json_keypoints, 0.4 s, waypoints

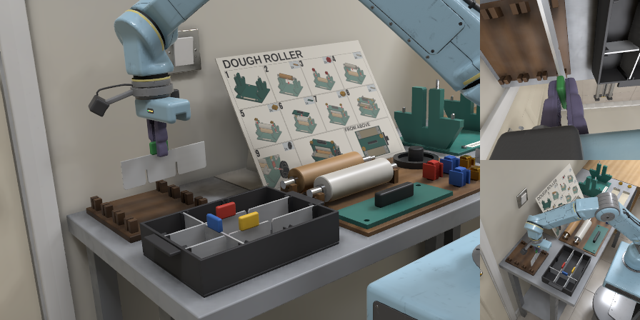R 557 299 1005, 0 0 -100, -100 -6 0, 7. Camera -269 733 1231, 78 -57 -27, -60 -80 -6
{"arm": {"points": [556.4, 298.7, 1125.3, 570.2, 299.9, 1005.3, 543.6, 298.3, 1005.2]}}

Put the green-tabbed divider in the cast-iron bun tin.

{"arm": {"points": [494.6, 276.3, 1129.0, 503.3, 282.1, 1009.0, 486.6, 271.0, 1008.9]}}
